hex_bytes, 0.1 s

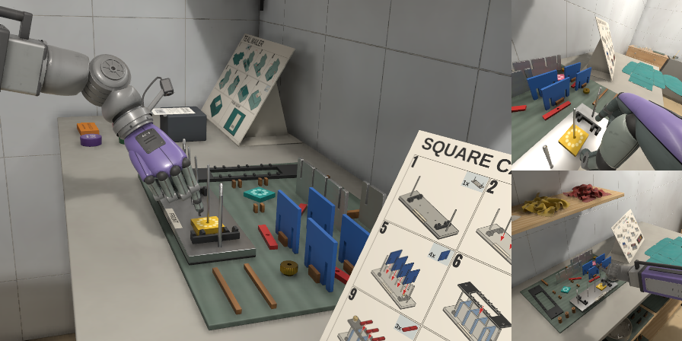R -96 340 868, 33 91 25, 54 4 -84, 31, tips 15 13 122, 16 82 123, 6 36 87, -8 31 78, -18 32 70. Base. Camera 1229, 1 32 95, 100 -4 0

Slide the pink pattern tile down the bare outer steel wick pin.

8357FB78C800800800A2C7FF7E180080081A800800800800800800800800800800800800800
